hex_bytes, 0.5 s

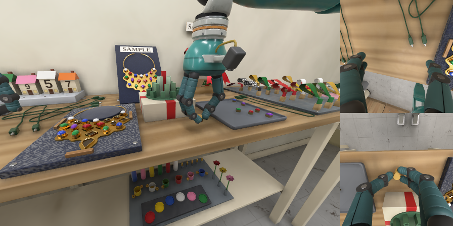R 69 109 256, 0 100 1, -94 0 -33, 10, tips 0 -15 145, 12 11 146, -12 14 147. L -385 59 210, -24 97 -7, 92 25 29, 126, tips 0 75 145, 12 -74 147, -12 -74 147. Base. Head -16 23. Camera 1009, 0 38 92, 100 0 0

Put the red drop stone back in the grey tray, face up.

6ED2DF82080980C45CFFF800800800800800800800800800800800800800800800000800800800800800800800800800800800800800800
